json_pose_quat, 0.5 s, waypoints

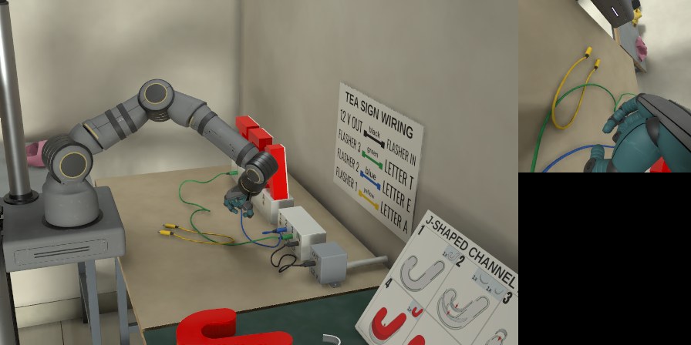R 489 -54 83, 31 20 -93, -55 83 0, 10, tips 15 23 91, 15 55 92, 5 36 62. Base. Camera -7 -1552 839, 32 87 -37, 94 -33 2
{"arm": {"position": [0.489, -0.054, 0.083], "rotation": [0.180, -0.284, 0.940, 0.052], "gripper": 0.010, "thumb": [0.015, 0.023, 0.091], "index": [0.015, 0.055, 0.092], "middle": [0.005, 0.036, 0.062]}, "base": [0.000, 0.000, 0.000]}

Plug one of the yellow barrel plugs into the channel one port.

{"arm": {"position": [0.427, -0.021, 0.083], "rotation": [0.136, -0.593, 0.787, 0.103], "thumb": [0.014, 0.023, 0.091], "index": [0.014, 0.056, 0.092]}}
